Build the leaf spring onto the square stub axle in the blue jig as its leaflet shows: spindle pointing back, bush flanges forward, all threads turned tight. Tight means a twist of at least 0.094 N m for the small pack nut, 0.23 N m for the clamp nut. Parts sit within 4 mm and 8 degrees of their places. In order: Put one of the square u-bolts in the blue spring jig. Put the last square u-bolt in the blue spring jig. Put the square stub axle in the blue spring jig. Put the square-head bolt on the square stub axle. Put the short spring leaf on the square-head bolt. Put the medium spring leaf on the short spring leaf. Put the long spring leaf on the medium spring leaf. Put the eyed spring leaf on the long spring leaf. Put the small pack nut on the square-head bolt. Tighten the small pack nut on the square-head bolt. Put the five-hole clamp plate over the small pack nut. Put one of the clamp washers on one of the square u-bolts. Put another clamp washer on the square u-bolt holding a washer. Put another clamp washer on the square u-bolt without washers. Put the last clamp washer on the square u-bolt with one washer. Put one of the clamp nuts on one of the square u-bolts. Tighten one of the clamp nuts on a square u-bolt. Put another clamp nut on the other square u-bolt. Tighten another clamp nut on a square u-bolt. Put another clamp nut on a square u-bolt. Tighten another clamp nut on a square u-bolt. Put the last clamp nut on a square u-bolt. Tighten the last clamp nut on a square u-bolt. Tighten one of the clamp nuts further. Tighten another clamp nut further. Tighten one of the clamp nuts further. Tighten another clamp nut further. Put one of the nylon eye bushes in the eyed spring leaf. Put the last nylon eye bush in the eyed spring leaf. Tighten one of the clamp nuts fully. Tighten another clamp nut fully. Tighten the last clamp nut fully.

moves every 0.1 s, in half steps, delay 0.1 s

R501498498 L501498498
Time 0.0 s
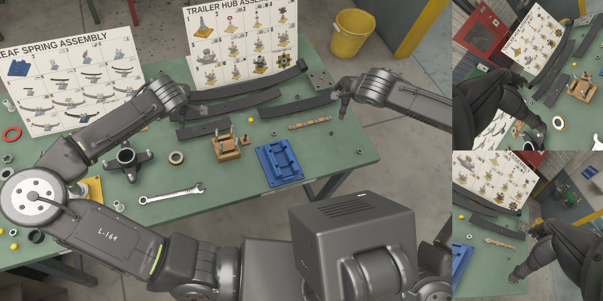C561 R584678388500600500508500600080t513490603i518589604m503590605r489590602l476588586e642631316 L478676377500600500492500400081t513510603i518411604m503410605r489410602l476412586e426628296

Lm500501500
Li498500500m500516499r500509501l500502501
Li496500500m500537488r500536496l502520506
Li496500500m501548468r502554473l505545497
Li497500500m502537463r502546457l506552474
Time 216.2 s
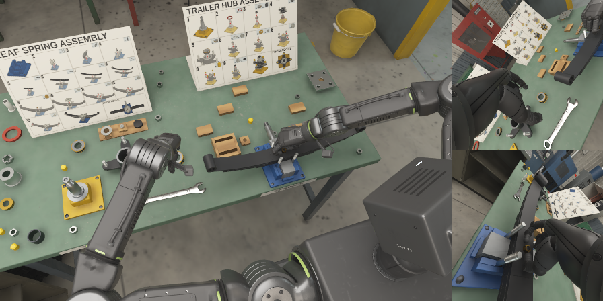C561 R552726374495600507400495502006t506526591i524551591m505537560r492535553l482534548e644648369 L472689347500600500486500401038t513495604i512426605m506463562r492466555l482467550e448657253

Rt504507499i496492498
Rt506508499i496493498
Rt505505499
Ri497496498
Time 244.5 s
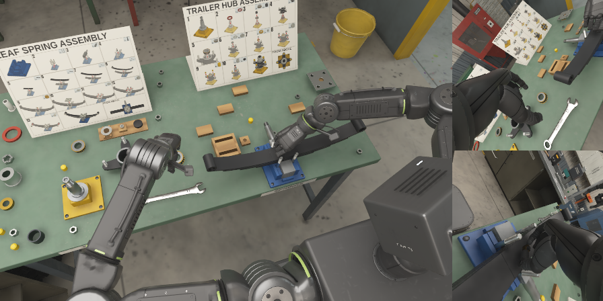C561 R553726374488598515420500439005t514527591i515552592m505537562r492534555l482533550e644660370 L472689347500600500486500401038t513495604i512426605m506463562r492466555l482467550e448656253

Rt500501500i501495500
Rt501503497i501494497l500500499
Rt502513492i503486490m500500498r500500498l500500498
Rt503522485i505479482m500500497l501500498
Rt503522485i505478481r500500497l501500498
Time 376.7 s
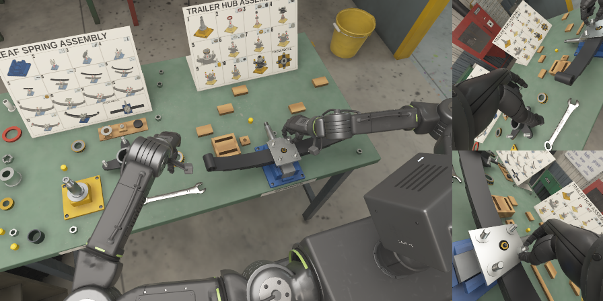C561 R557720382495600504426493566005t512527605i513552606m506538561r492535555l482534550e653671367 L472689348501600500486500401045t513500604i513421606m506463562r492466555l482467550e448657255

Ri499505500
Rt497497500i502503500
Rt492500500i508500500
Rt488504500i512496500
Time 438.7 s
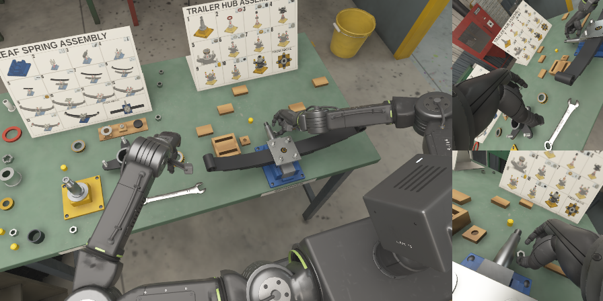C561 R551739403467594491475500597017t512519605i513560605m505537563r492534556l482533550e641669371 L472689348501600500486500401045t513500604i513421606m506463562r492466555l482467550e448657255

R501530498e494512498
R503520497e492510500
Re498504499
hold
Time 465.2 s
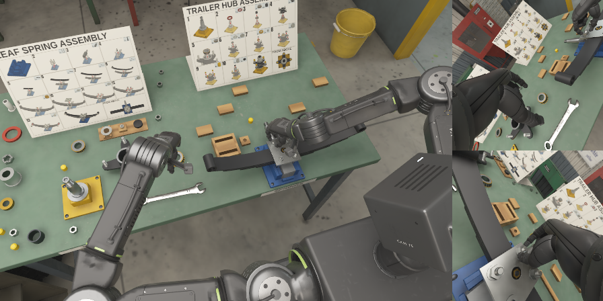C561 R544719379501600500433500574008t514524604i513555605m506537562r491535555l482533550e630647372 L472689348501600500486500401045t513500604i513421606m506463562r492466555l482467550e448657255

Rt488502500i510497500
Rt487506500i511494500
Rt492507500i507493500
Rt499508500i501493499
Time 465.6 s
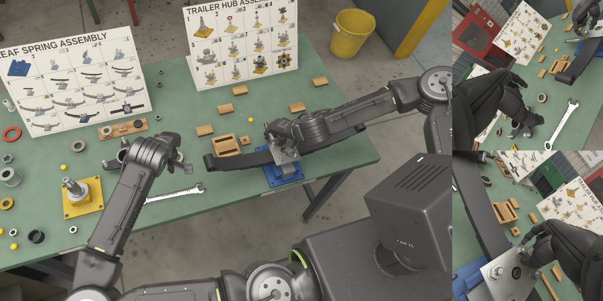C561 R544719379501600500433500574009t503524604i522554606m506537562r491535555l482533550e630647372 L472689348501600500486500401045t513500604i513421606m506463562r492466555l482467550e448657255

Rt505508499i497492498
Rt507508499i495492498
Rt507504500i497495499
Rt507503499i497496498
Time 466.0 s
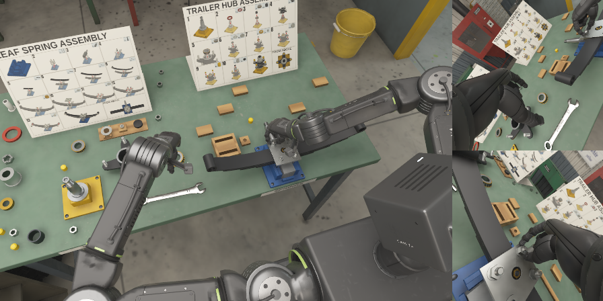C561 R544719379501600500433500574000t502531604i523548605m506537562r491535555l482533550e630647372 L472689348501600500486500401045t513500604i513421606m506463562r492466555l482467550e448657255

Ri497496498
R503500499t508503499i496496498
Rt508504498i495496498
Rt509504498i495495498
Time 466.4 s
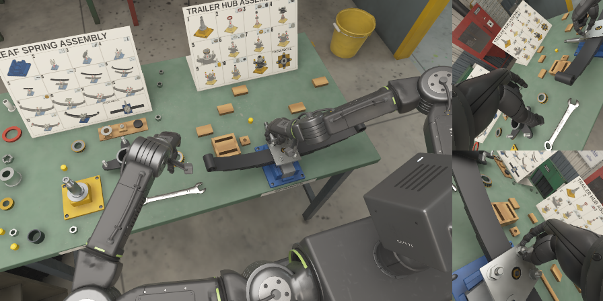C561 R544719379501600500433500574001t505530604i521550605m506537562r491535555l482533550e630647372 L472689348501600500486500401045t513500604i513421606m506463562r492466555l482467550e448657255

Rt508505498i495495498
Rt508506498
hold
Rt503498500i498502500
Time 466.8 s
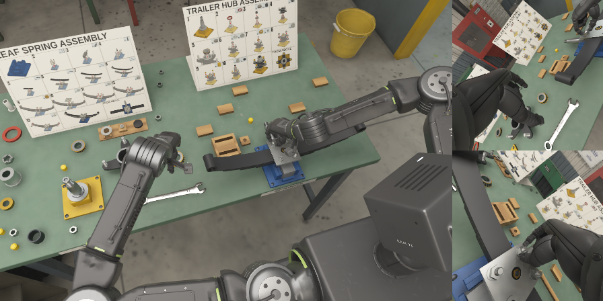C561 R544719379501600500433500574005t511527604i514552605m506537562r491535555l482533550e630647372 L472689348501600500486500401045t513500604i513421606m506463562r492466555l482467550e448657255

Rt502495500i499505500
Rt501495500
Rt496497500i504503500
Rt490501500i508499500
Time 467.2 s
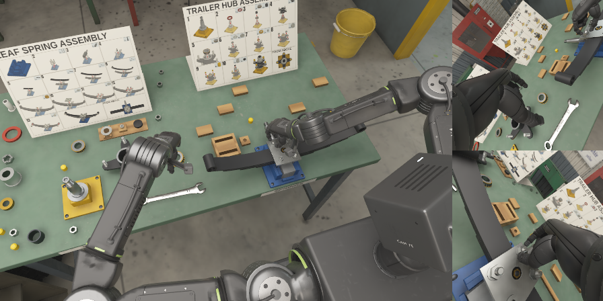C561 R544719379501600500433500574010t514523604i513556605m506537562r491535555l482533550e630647372 L472689348501600500486500401045t513500604i513421606m506463562r492466555l482467550e448657255

Rt487505500i512496500
Rt490507500i509494500
Rt496507500i504493500
Rt503508499i498492498
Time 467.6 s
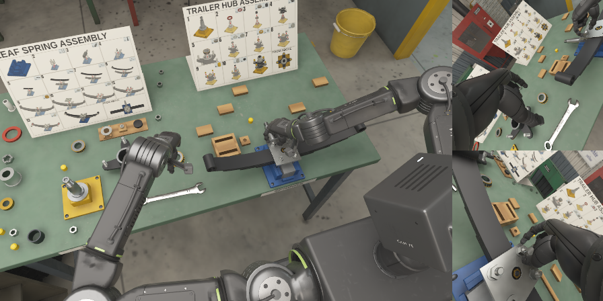C561 R544719379501600500433500574006t502526604i524553606m506537562r491535555l482533550e630647372 L472689348501600500486500401045t513500604i513421606m506463562r492466555l482467550e448657255

Rt506508499i495491498
Rt507505499i496494498
hold
Rt507503499i497496498
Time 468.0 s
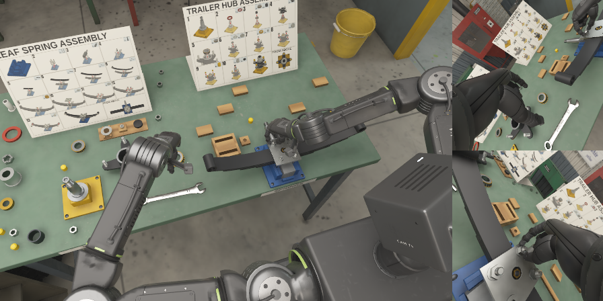C561 R544719379501600500433500574000t503531604i522548605m506537562r491535555l482533550e630647372 L472689348501600500486500401045t513500604i513421606m506463562r492466555l482467550e448657255

Rt507503499i496496498
Rt508504499i495496498
Rt508504499i494496498
Rt508505498i495495498
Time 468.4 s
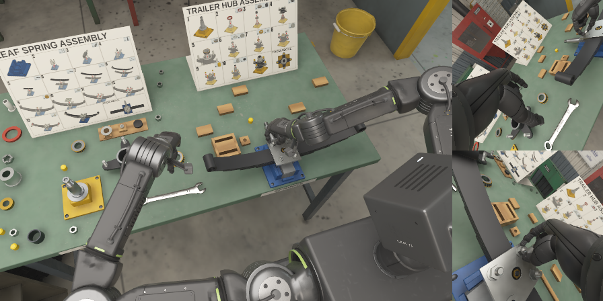C561 R544719379501600500433500574002t506529604i520550605m506537562r491535555l482533550e630647372 L472689348501600500486500401045t513500604i513421606m506463562r492466555l482467550e448657255

Rt508506498i496494498
Rt507507498
Rt504499500i499501500
Rt502496500i499504500
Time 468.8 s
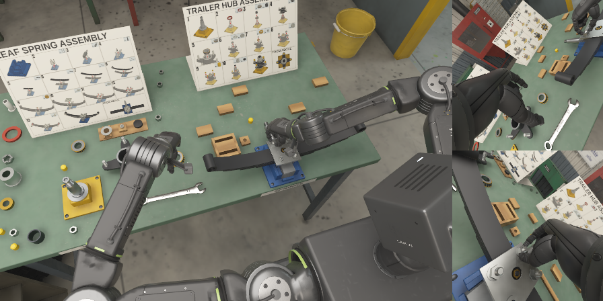C561 R544719379501600500433500574005t512527604i513552605m506537562r491535555l482533550e630647372 L472689348501600500486500401045t513500604i513421606m506463562r492466555l482467550e448657255

Rt501495500i499505500
Rt498496500i501503500
Rt493499500i507501500
Rt488503500i511497500
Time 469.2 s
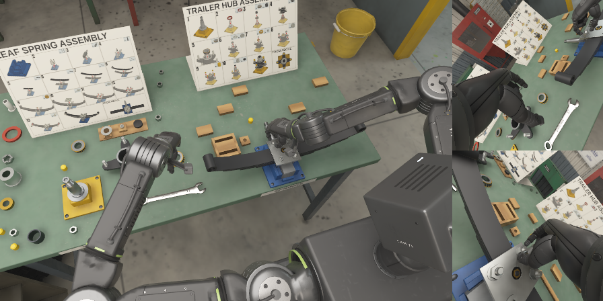C561 R544719379501600500433500574011t513523604i513556605m506537562r491535555l482533550e630647372 L472689348501600500486500401045t513500604i513421606m506463562r492466555l482467550e448657255

Rt488506500i512494500
Rt493507500i506493500
Rt500508499i500492499
Rt505509499i495492498
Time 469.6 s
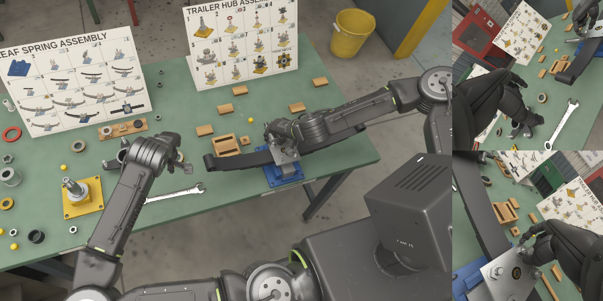C561 R544719379501600500433500574005t501527604i525552606m506537562r491535555l482533550e630647372 L472689348501600500486500401045t513500604i513421606m506463562r492466555l482467550e448657255

Rt506508499i495492498
Rt506504500i496496499
Rt507503499
Ri496496498
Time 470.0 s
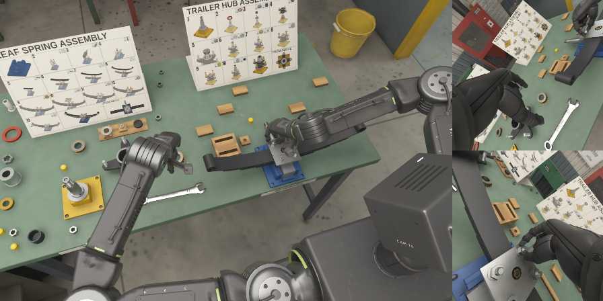C561 R544719379501600500433500574000t502531604i522548605m506537562r491535555l482533550e630647372 L472689348501600500486500401045t513500604i513421606m506463562r492466555l482467550e448657255

Rt508503499i496496498
Rt508504499i495496498
Rt508505498i495495498
Rt508506498
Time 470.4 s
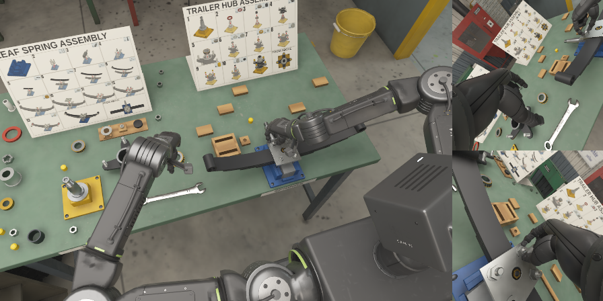C561 R544719379501600500433500574003t506528604i518551606m506537562r491535555l482533550e630647372 L472689348501600500486500401045t513500604i513421606m506463562r492466555l482467550e448657255

Rt507506498
Rt506507498i499493498
Rt503498500i499502500
Rt502495500i498505500
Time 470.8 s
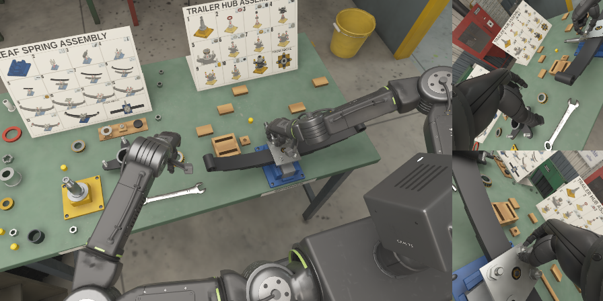C561 R544719379501600500433500574005t512527604i514552606m506537562r491535555l482533550e630647372 L472689348501600500486500401045t513500604i513421606m506463562r492466555l482467550e448657255

Rt500495500i500505500
R503500499t495497500i505503500
Rt490501500i510499500
Rt487505500i512495500
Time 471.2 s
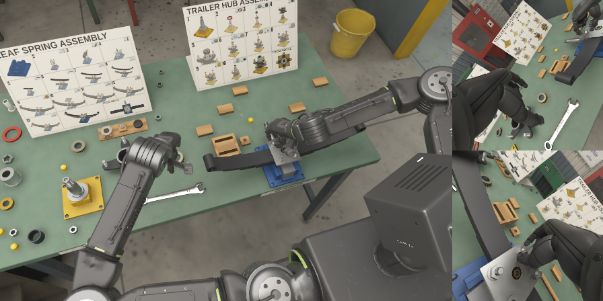C561 R544719379501600500433500574012t512522604i514557606m506537562r491535555l482533550e630647372 L472689348501600500486500401045t513500604i513421606m506463562r492466555l482467550e448657255

Rt491507499i508493499
Rt497508499i502493499
Rt504508499i497492498
Rt506508499i495492498
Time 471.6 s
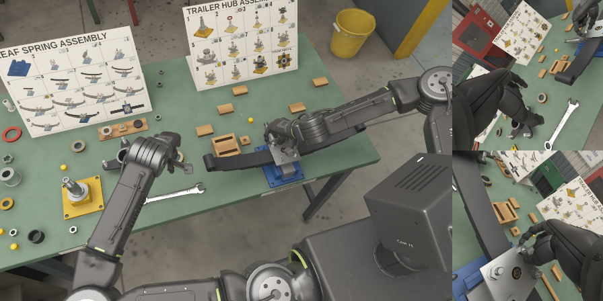C561 R544719379501600500433500574004t501527604i525552605m506537562r491535555l482533550e630647372 L472689348501600500486500401045t513500604i513421606m506463562r492466555l482467550e448657255

Rt506504500i496495499
Rt506503500
Rt507503500i497496499
Rt507503499i496496498
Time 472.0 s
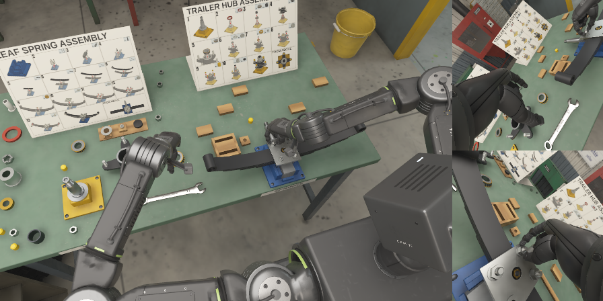C561 R544719379501600500433500574000t503531604i522548605m506537562r491535555l482533550e630647372 L472689348501600500486500401045t513500604i513421606m506463562r492466555l482467550e448657255

Rt508504499i495496498
Rt509504498i495495498
Ri495495498
Rt508506498
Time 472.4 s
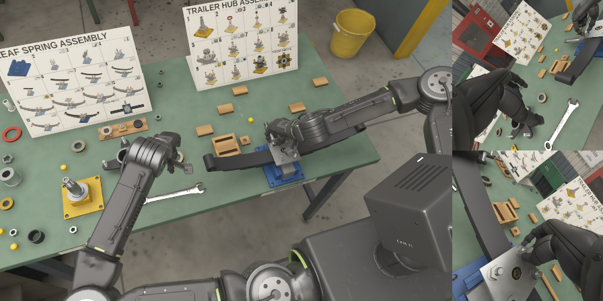C561 R544719379501600500433500574003t507528604i517551606m506537562r491535555l482533550e630647372 L472689348501600500486500401045t513500604i513421606m506463562r492466555l482467550e448657255

hold
Rt504499500i499501500
Rt502496500i499504500
Rt501495500i499505500
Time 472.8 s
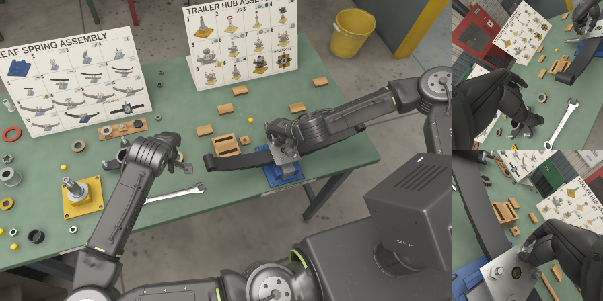C561 R544719379501600500433500574005t513527604i513553606m506537562r491535555l482533550e630647372 L472689348501600500486500401045t513500604i513421606m506463562r492466555l482467550e448657255

Rt497496500i503503500
Rt491500500i508500500
Rt487504500i511496500
Rt488506500i510494500
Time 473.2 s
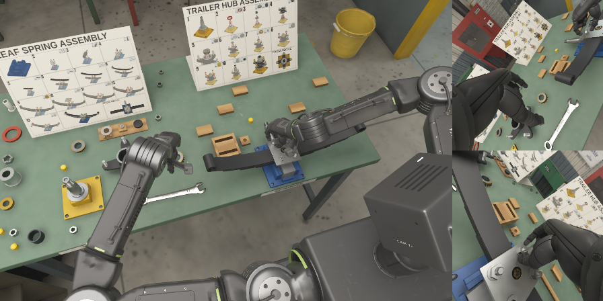C561 R544719379501600500433500574012t511522604i516557606m506537562r491535555l482533550e630647372 L472689348501600500486500401045t513500604i513421606m506463562r492466555l482467550e448657255

Rt495507499i505494499
Rt502508499i499493499
Rt506509499i495491498
Rt507506500i495493499
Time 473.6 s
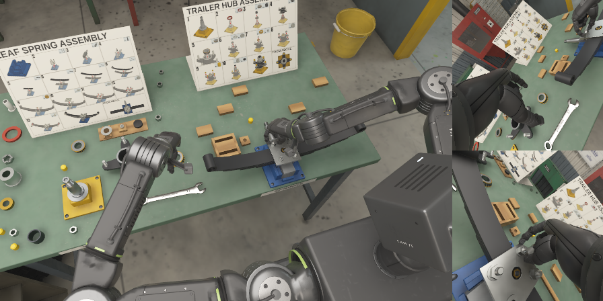C561 R544719379501600500433500574001t501529604i525550605m506537562r491535555l482533550e630647372 L472689348501600500486500401045t513500604i513421606m506463562r492466555l482467550e448657255

Rt506504500i497495499
Rt507503499i497496498
Rt507503499i496496498
Rt508503499i495496498
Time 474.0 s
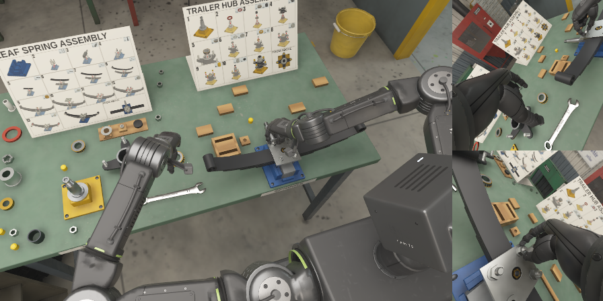C561 R544719379501600500433500574000t503531604i522548606m506537562r491535555l482533550e630647372 L472689348501600500486500401045t513500604i513421606m506463562r492466555l482467550e448657255

Rt508504499i495495498
Rt508505498i495495498
Rt508506498
hold
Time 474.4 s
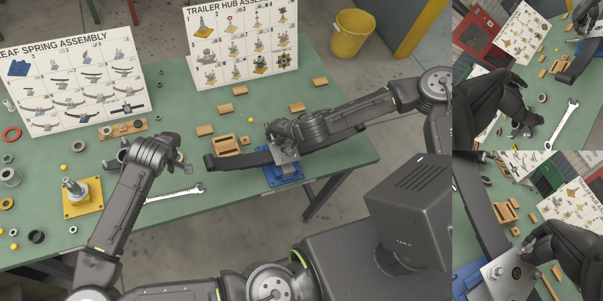C561 R544719379501600500433500574004t508528604i516552606m506537562r491535555l482533550e630647372 L472689348501600500486500401045t513500604i513421606m506463562r492466555l482467550e448657255

Rt504499500i498500500
Rt503497500i499503500
Rt503495500i499505500
Rt499496499i501504499
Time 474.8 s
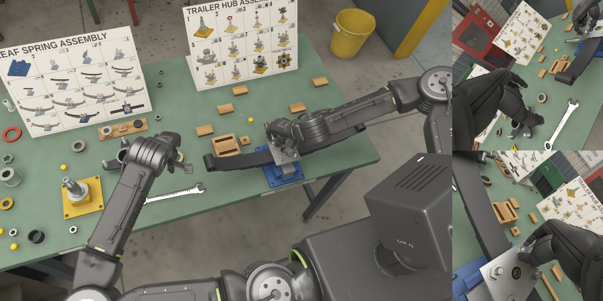C561 R544719379501600500433500574006t512526604i513553606m506537562r491535555l482533550e630647372 L472689348501600500486500401045t513500604i513421606m506463562r492466555l482467550e448657255

Rt493498499i505502499
Rt488502500i510498500
Rt487506500i511495500
Rt492507500i508493500
